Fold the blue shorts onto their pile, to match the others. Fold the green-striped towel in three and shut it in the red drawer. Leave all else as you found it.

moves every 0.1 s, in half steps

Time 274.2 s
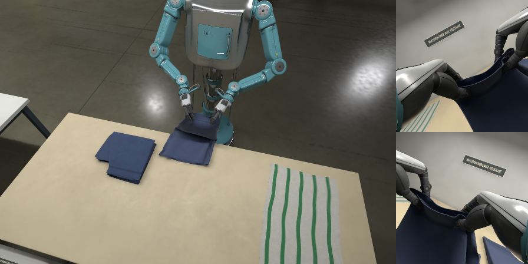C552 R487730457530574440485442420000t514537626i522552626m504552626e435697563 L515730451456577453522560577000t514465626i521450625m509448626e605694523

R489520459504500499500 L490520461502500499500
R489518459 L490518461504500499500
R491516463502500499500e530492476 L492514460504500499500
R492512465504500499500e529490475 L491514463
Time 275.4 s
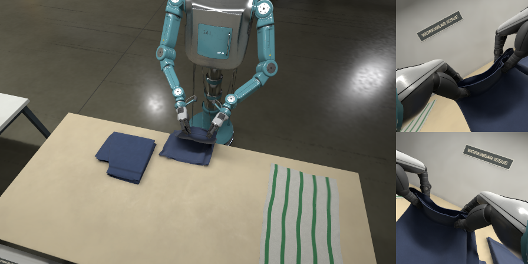C552 R483737439531577444484446417000t514537626i522552626m504552626e447693550 L510737433457579456523556580000t514465626i521450625m509448626e591692515

hold
hold
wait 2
B501500500
R499500503 L501500502 B502500500
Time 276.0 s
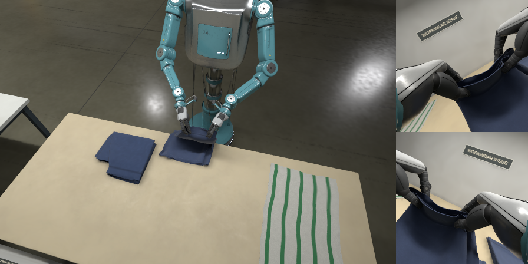C552 R483737439531577444484446417000t514537626i522552626m504552626e447693550 L510737433457579456523556579000t514465626i521450625m509448626e591692515

R499500504 L502500506 B503500500
R501500508 L501500508 B504500500
R503500509 L502500510 B505500500
R504500511 L504500511 B506500500
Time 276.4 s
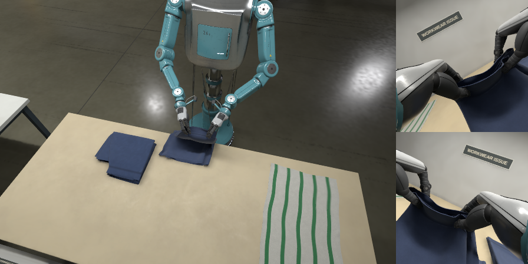C552 R482737439531577444484446417000t514537626i522552626m504552626e445693550 L510737433457579456523556579000t514465626i521450625m509448626e592692514

R505500513 L505500513 B507500500
R504500516 L504500516 B508500500
R504500518 L504500518 B509500500
R504500518 L504500518 B510500500
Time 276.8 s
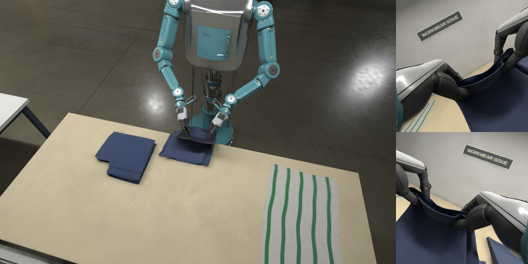C552 R483737439531577444484446417000t514537626i522552626m504552626e442694549 L510737433457579456523556579000t514465626i521450625m509448626e594693512

R505500519 L505500519 B511501500
R504500522 L506500521 B512501499
R506500523 L506500523 B512500499
R507500525 L505502526 B513500500
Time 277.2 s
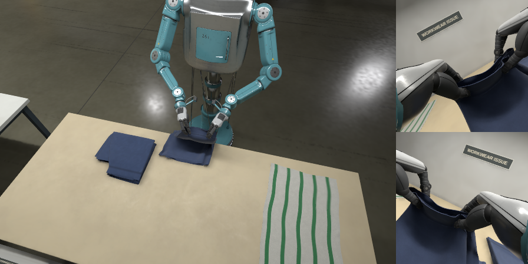C552 R482737439531577444484446417000t514537626i522552626m504552626e438696547 L510737432457579456523556580000t514465626i521450625m509448626e596694509

R506500528 L506502528 B514500500
R508500527 L508500527 B515500500
R508500527 L508500529 B515500500
R506500530 L506500530 B515500500
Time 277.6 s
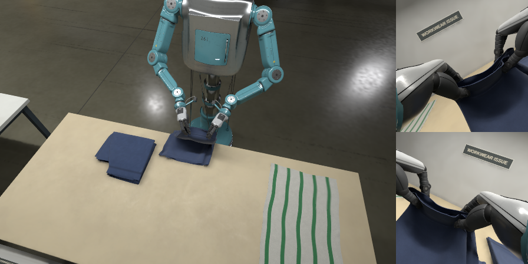C552 R482738438531577444484446417000t514537626i522552626m504552626e434697545 L510737432457579456523556580000t514465626i521450625m509448626e598695506

R507498531 L505500532 B516500500
R508500533 L507500531 B517501500
R509500531 L509500531 B517501500
R509500531 L509500531 B517500500
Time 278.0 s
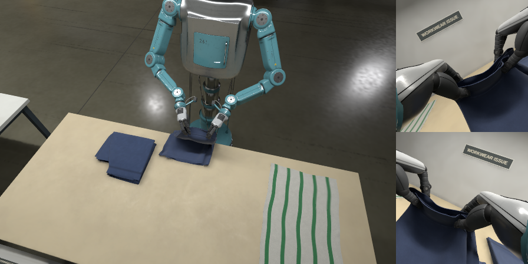C552 R482737438531577444484446417000t514537626i522552626m504552626e430699543 L510737431457579456523556580000t514465626i521450625m509448626e600695502

R508500533 L508500533 B517500500
R508500533e497510527 L506500534 B517500499
R507502531 L508500533 B517500499
R507500531 L510500533 B517500500
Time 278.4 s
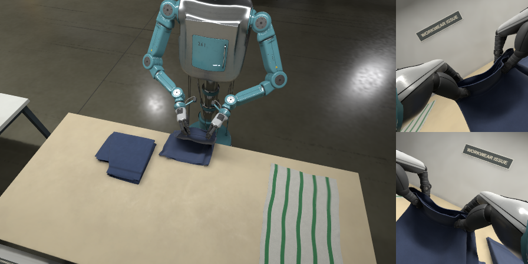C552 R482737438531577444484446417000t514537626i522552626m504552626e427701541 L510737431457579456523556579000t514465626i521450625m509448626e602696498

R507498531 L509500531 B516500500
R510500533 L507500531 B516500500
R509500531 L507500531e513508523 B516501500
R507500531 L507500531e513508523 B516501500
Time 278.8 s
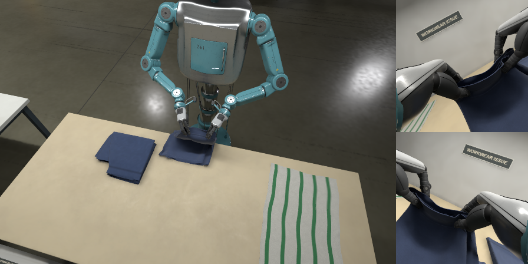C552 R482737438531577444484446417000t514537626i522552626m504552626e424702539 L510737431457579456523556580000t514465626i521450625m509448626e603697495

R508500529 L508500529 B516500500
R508500529 L508500527 B516500500
R506500528 L506500528 B515500500
R506500528 L506502528 B514500500
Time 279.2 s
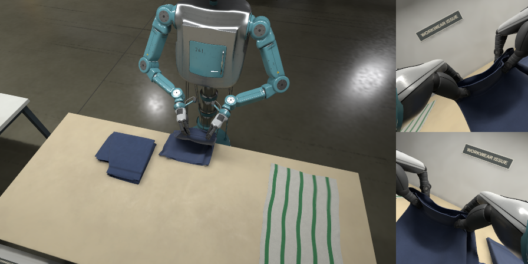C552 R482737437531577444484446417000t514537626i522552626m504552626e421703537 L509737430457579456523556579000t514465626i521450625m509448626e604697492

R507500525 L507500525 B513500500
R506500523 L507500525 B512500499
R506500523 L506500521 B511500499
R506500521 L504500522 B511501500
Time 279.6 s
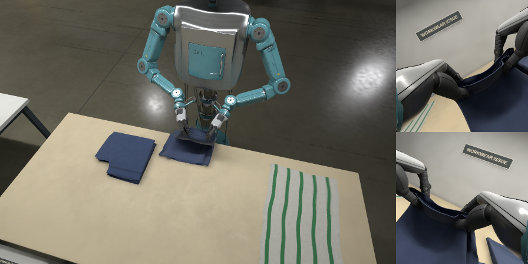C552 R481737437531577444484446417000t514537626i522552626m504552626e419703535 L509737430457579456523556579000t514465626i521450625m509448626e605698489

R505500519 L505500519 B510501500
R504500516 L504500518 B509500500
R504500516 L504500516 B508500500
R503500514 L503500514 B507500500
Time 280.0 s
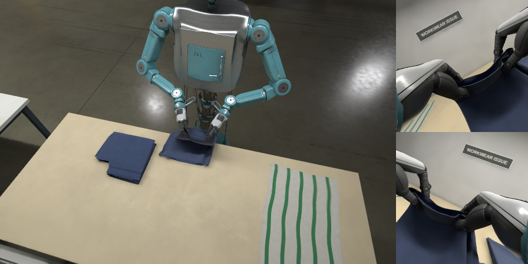C552 R481737437531577444484446417000t514537626i522552626m504552626e418703534 L509737430457579456523556579000t514465626i521450625m509448626e605698487

R504500511 L504500511 B506500500
R503500509 L503500509 B505500500
R501498508 L501500508 B504500500
R500498506 L500500506 B503500500
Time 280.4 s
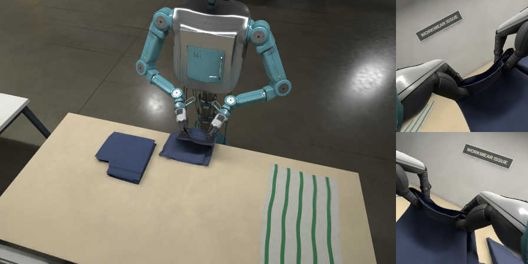C552 R481737437531577444484446417000t514537626i522552626m504552626e417704533 L509737430457579456523556579000t514465626i521450625m509448626e605698486

L501500504 B502500500
R501500502
hold
hold
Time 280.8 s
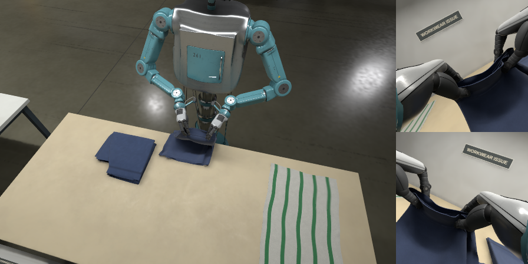C552 R481737437531577444484446417000t514537626i522552626m504552626e417704533 L509737430457579456523556579000t514465626i521450625m509448626e605698486

hold
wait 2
R498506494502500499500 L498506494502500499500
R493512488506500500500 L493512488506498500500
R491516476508500499500 L491518476508498499500
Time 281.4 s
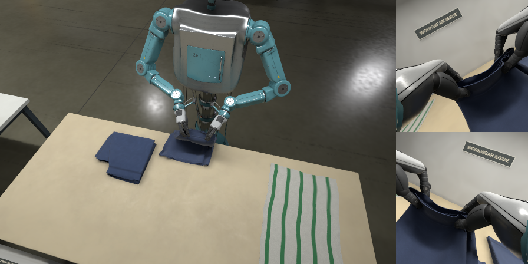C552 R481739435531578446483448416000t514537626i522552626m504552626e417703532 L508739429458580458522554581000t514465626i521450625m509448626e604698485

R491520465508498499500 L489520466510500498500
R491524459509498497500 L489522459510500498500
R489528457511500496500 L490526457509500497500
R488530455512500498500 L490530455511500496500
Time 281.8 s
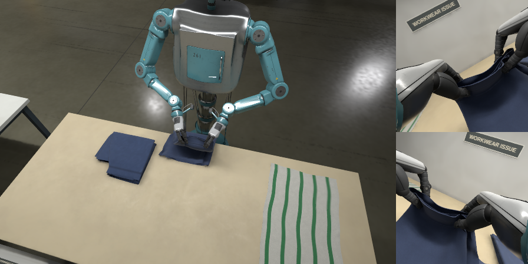C552 R479744428533581451483454413000t514537626i522552626m504552626e418702525 L506744421459583463523549584000t514465626i521450625m509448626e600698480

R488534455512500498500 L490534455512500498500
R488536455512500498500 L490538455512500498500
R489538457512500498500 L489538457511500496500
R489538459512500498500 L490538461511500496500
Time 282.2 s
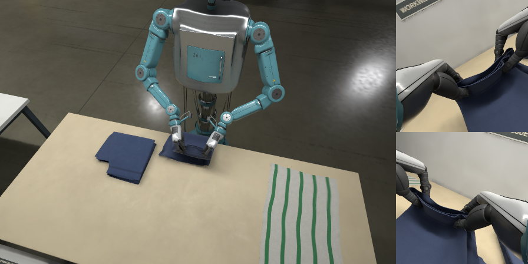C552 R476753418534584459482463409000t514537626i522552626m504552626e420701516 L504753411461587471524540588000t514465626i521451625m509448626e594698474

R491538465509500497500 L491538465512500498500
R491536469509500497500 L493536469510500498500
R492534473508500499500 L494534472508500497500
R494530477508500499500 L494530479508500497500
